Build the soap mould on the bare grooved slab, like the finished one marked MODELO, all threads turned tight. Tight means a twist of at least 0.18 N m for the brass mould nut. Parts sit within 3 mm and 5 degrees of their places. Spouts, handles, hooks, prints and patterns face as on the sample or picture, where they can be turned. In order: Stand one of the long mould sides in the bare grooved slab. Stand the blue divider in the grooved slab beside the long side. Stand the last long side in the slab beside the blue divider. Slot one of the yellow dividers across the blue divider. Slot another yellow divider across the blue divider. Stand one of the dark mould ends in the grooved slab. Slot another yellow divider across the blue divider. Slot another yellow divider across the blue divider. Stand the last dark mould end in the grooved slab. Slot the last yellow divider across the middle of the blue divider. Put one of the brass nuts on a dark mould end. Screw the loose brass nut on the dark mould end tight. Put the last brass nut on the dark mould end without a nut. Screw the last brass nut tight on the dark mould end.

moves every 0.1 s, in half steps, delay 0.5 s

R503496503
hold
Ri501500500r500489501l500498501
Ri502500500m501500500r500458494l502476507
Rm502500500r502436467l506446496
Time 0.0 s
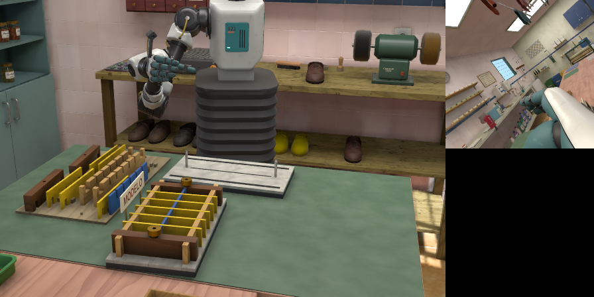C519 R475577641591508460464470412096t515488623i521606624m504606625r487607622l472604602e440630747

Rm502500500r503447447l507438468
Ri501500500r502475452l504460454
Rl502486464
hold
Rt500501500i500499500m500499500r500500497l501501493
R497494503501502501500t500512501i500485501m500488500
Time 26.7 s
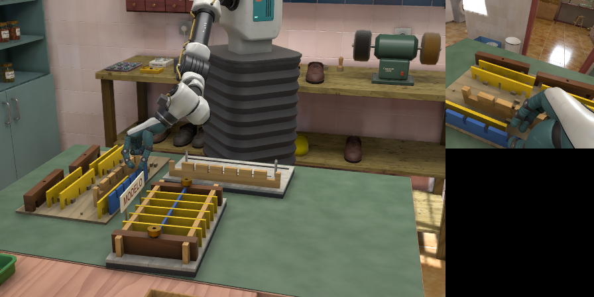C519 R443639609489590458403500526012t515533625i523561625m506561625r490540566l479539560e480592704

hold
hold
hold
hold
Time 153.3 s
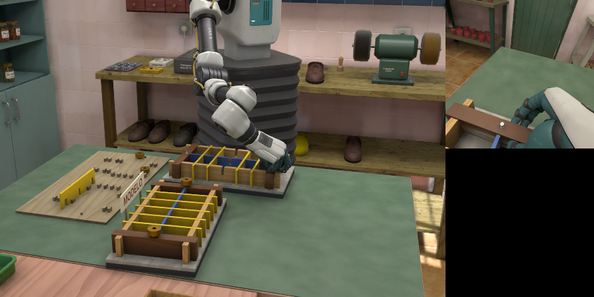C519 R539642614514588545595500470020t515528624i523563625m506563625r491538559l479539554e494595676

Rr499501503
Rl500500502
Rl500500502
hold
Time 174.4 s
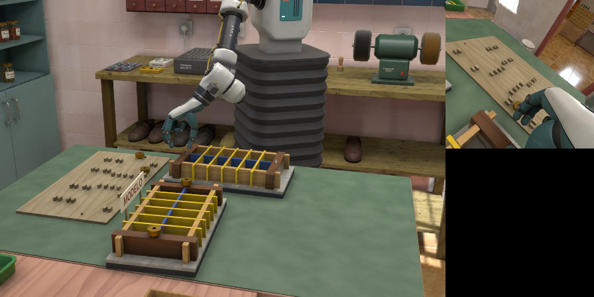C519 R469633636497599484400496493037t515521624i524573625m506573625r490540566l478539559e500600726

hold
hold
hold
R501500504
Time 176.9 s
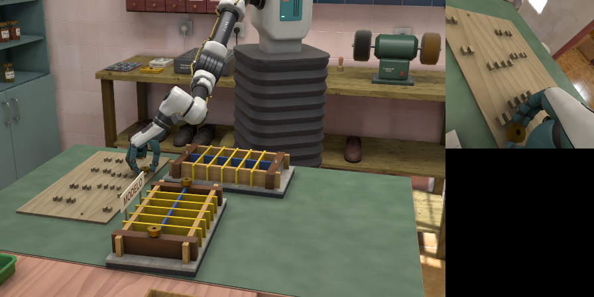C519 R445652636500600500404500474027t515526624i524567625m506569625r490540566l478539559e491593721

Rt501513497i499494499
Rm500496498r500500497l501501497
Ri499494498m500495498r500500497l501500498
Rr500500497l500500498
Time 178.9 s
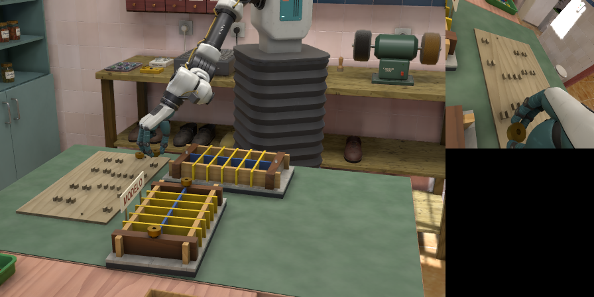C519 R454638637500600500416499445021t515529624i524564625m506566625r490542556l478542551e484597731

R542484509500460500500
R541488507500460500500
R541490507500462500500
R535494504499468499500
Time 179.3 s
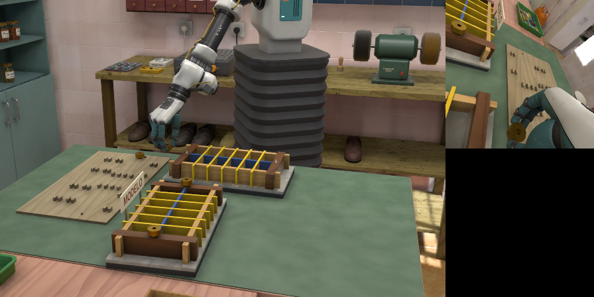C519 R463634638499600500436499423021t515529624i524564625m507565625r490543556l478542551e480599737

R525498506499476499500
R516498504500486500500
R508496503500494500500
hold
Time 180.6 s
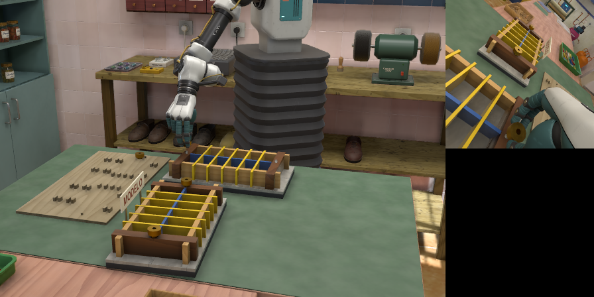C519 R476632640499600499475499403021t515529624i524564625m507565625r490543556l478542551e475599744

R503506500500506497500
R501504501500520497500
R503500503500532500500
R503500503501536501500
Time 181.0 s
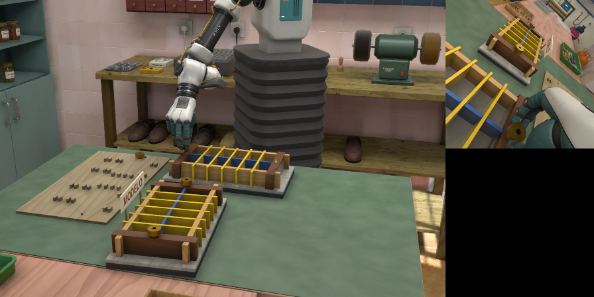C519 R476634640499600499475499403021t515529624i524564625m507565625r490543556l478542551e476599744

R501500501501538501500
R501498501500536500500
R503498503500530500500
hold
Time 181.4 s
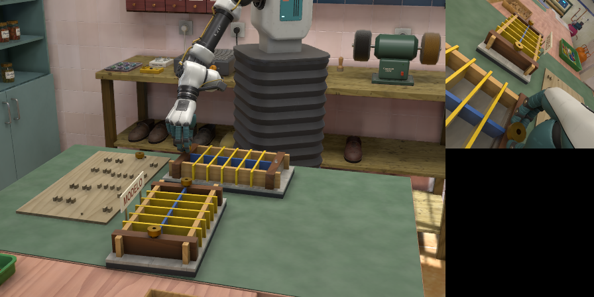C519 R476636640501600499469499405021t516529624i524564625m507565625r490543556l478542551e477600744

hold
hold
Rt501508498i499496499m499496499
Rt500501500i500499500m500499500
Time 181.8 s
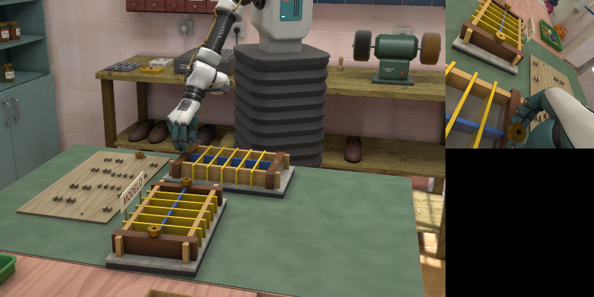C519 R476636640500600499446499416020t515529624i524564625m507565625r490543556l478542551e485603741

Rt500498500i500502500m500502500
Rt500496500i500504500m501504500
Rt500494500i500507500m500506500r500499502l500499501
Ri499506500m500506500r500498504l501498503
Ri499503500m499502500r500496505l501498506
Rt500499500r500498506l500499504
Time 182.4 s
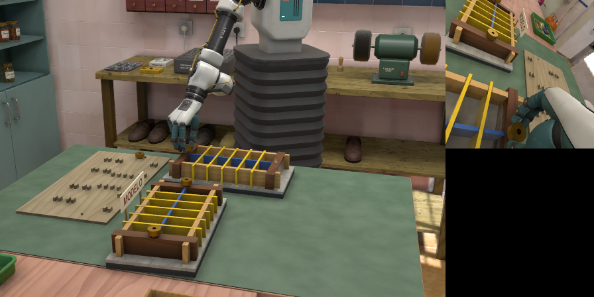C519 R476636640500600499441499420022t515528624i524565626m506566625r490543556l478542551e487604740

R500496500500494500500
R500496500500482500500r500500504l500500502
R500496500500470500500
R501494501500464500500r500500502
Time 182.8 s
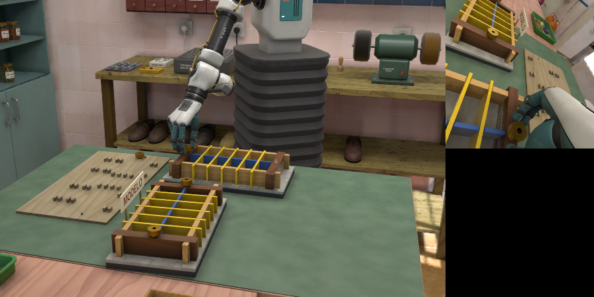C519 R476636640500600499441499420034t515523624i524572626m507573625r490542558l478540553e487604740

R501496501500464500500r500500502l500500502
R500496500500466500500
R501496501500472500500
R501496501500484500500l501499501
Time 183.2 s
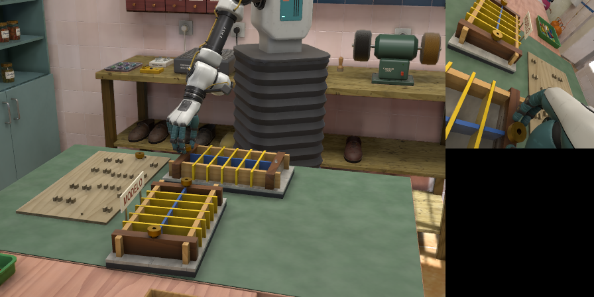C519 R476636640500600499448500415034t515522624i523572626m506572625r490540564l478540557e486603741

hold
hold
R521496504
R532494510
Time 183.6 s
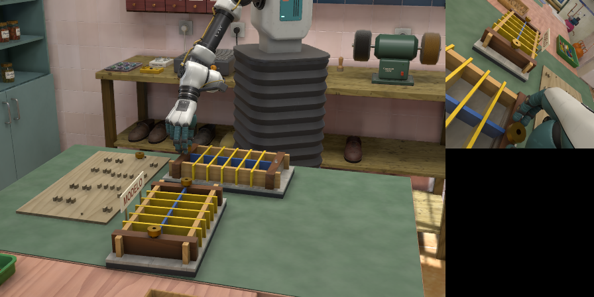C519 R476636640500600500471500404034t515522624i523572626m506572625r490540566l478540559e479601743

R498494516
R453496515
R449498497m500496500
R475498474
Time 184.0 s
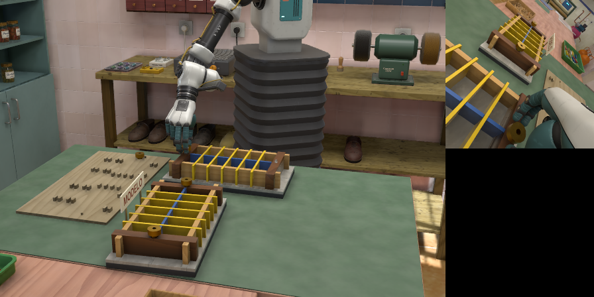C519 R476636640500600500475500403034t515522624i523572626m506572625r490540566l479539560e476600743

R526496469m500499500
R561496479
R559496506
R527496527t504505500
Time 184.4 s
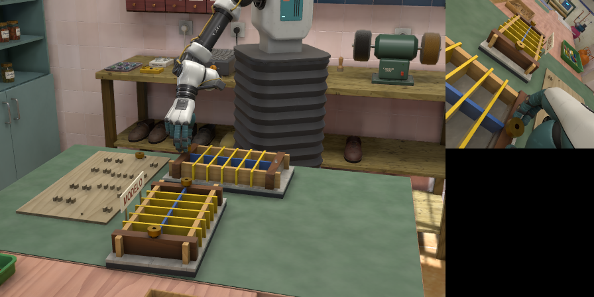C519 R473636642500600500475500403035t515522624i524573626m506572625r490540566l479539560e474599746

R476500535t501502500
R440498525
R446498500
R478498474
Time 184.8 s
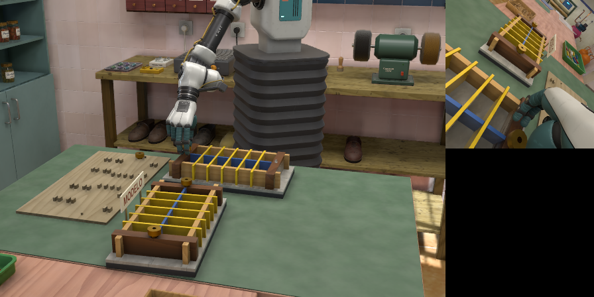C519 R479636637500600500475500403036t513520625i523572626m506571625r490540566l479539560e480600741

R529494466
R562494478
R558496505t502501500
R527496527
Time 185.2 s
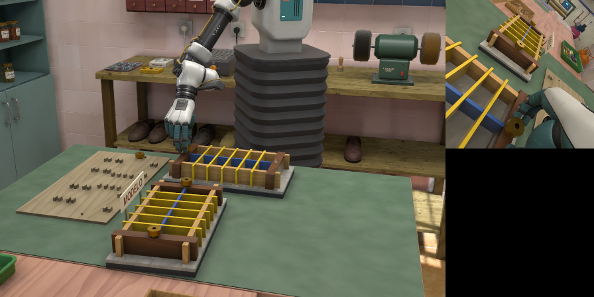C519 R473636642500600500475500403034t515523625i524573626m506572625r490540566l479539560e474599746

R474500537
R440498525
R446498500
R478496474
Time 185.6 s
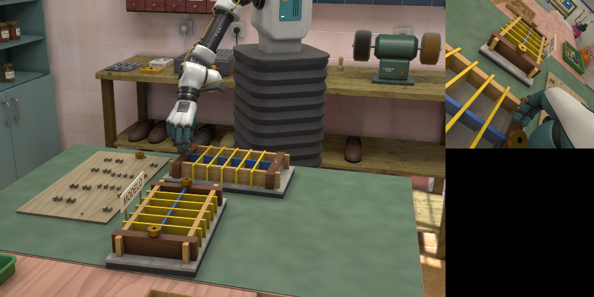C519 R479636637500600500475500403036t514520625i523572626m506571625r490540566l479539560e480600741

R529494466
R564496476
R559498506
R527494527t503505499
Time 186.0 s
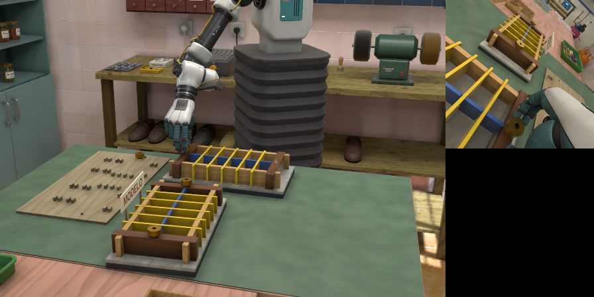C519 R473636642500600500475500403035t515522625i524573626m506572625r490540566l479539560e474599746

R474498537
R440498525t500501500
R446498500
R476498476t500499500i500497499
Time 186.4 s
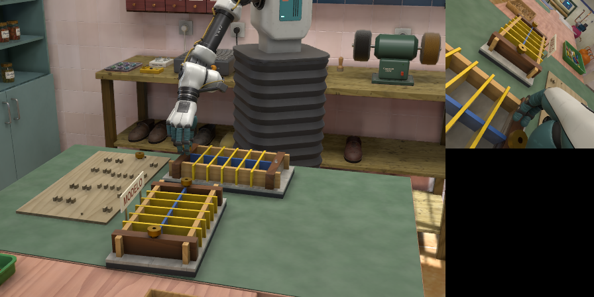C519 R479636637500600500475500403037t514520625i523572626m506571625r490540566l479539560e480600741

R529494466
R560496475
R540496500
R498496518t503505500
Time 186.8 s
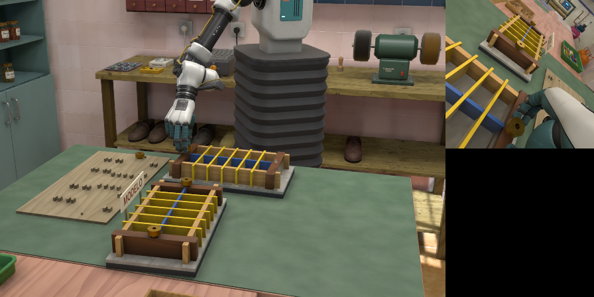C519 R473636642500600500475500403034t515523624i524573626m506572625r490540566l479539560e474599746

R479498521
Rt500501500
hold
hold
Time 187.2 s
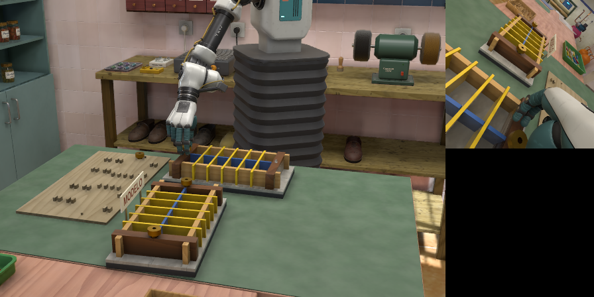C519 R478636637500600500475500403037t514519624i524571625m506571625r490540566l479539560e480600740

hold
hold
hold
R503498503
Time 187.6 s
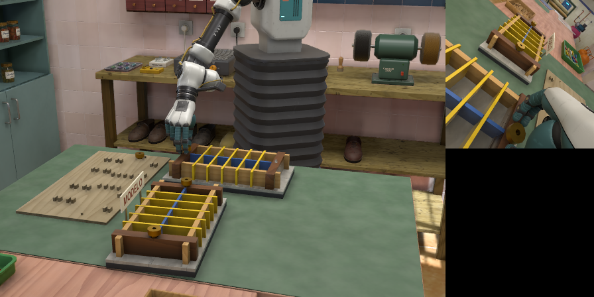C519 R475636640500600500475500403033t515523624i524571625m506571625r490540566l479539560e477600743

hold
hold
hold
R520496506
R530494513
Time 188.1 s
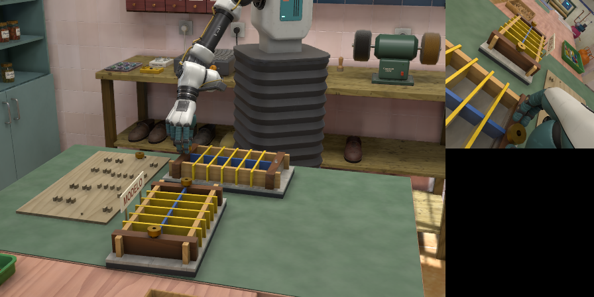C519 R476636639500600500475500403033t515523624i524571625m506571625r490540566l479539560e477600743

R496494518
R455496517
R449498497
R473498473i499498500
R523496466
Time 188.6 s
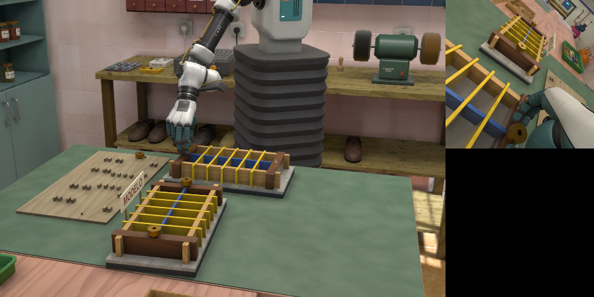C519 R477636640500600500475500403033t515523624i524571625m506571625r490540566l479539560e478600743

R561496476
R561496505
R530496530t504505500
R476498538
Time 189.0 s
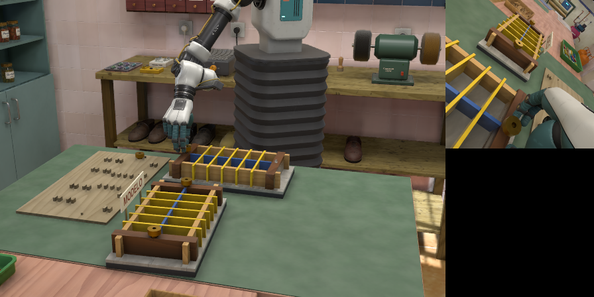C519 R472636642500600500475500403034t515523624i524572625m506571625r490540566l479539560e472598745

R440496525
R442498498
R475498474
R527496465
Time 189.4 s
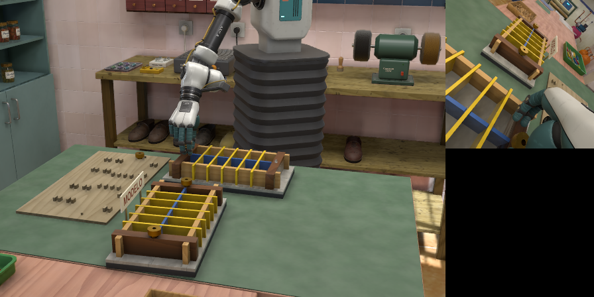C519 R480636637500600500475500403035t514521624i524571625m506571625r490540566l479539560e482601741

R564494476t500499500
R559494506
R527494530t503505500
R476500538t501502500
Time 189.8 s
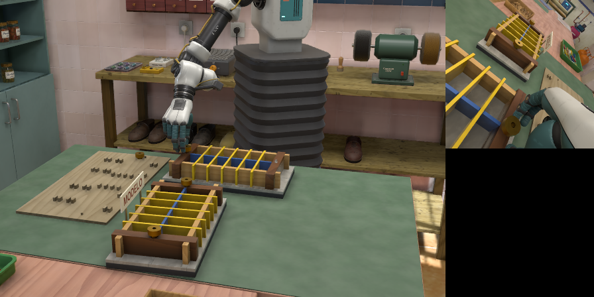C519 R472636642500600500475500403034t515523624i524572626m506571625r490540566l479539560e472597745

R440498525t500501500
R445498498
R476498473
R527494465
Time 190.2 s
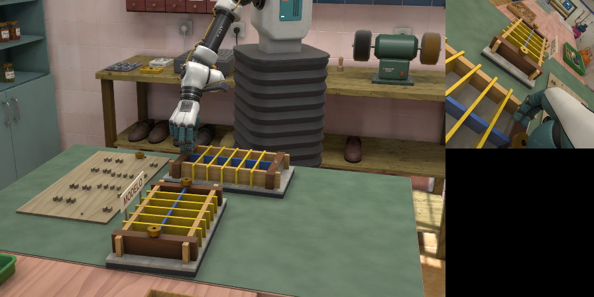C519 R480635637500600500475500403035t514521624i524571625m506571625r490540566l479539560e481601741

R564494476
R559496506
R527496530t504505500
R476498538
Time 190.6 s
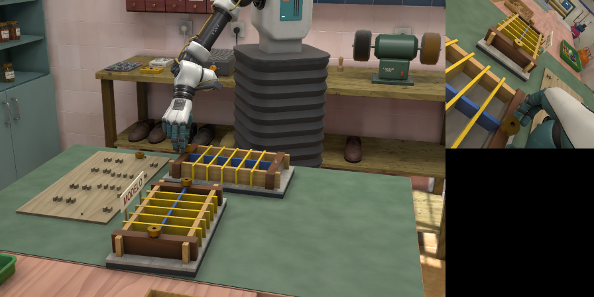C519 R472636642500600500475500403034t515523624i524572626m506571625r490540566l479539560e472597745

R440498525
R446498497
R476498473
R527494465
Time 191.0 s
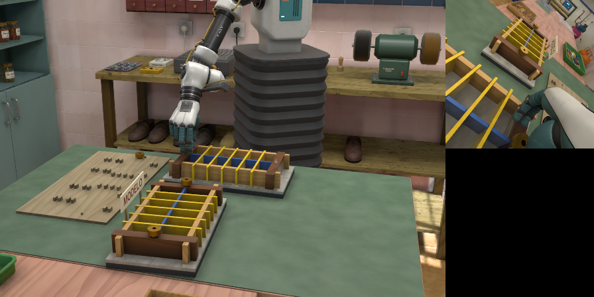C519 R480636637500600500475500403035t514521625i524571625m506571625r490540566l479539560e482601741

R562496478
R559496506
R528496531
R476498538
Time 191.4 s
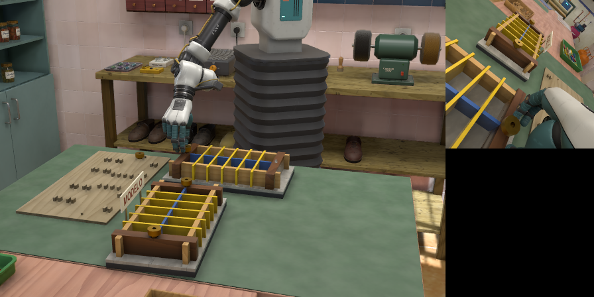C519 R472636642500600500475500403034t515523625i524572626m506571625r490540566l479539560e472597745

R440496525
R443498497
R476498473
R527496465
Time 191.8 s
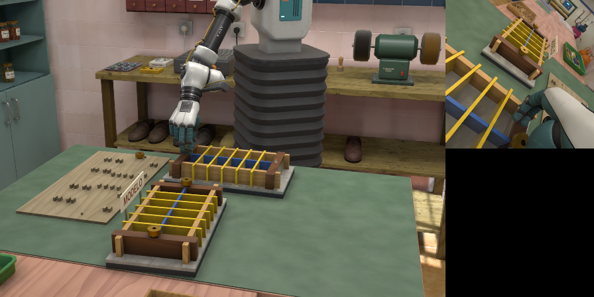C519 R480636637500600500475500403035t514521625i524571625m506571625r490540566l479539560e482601741

R562496478
R559496506
R527496530t504505499
R476498538t501502499
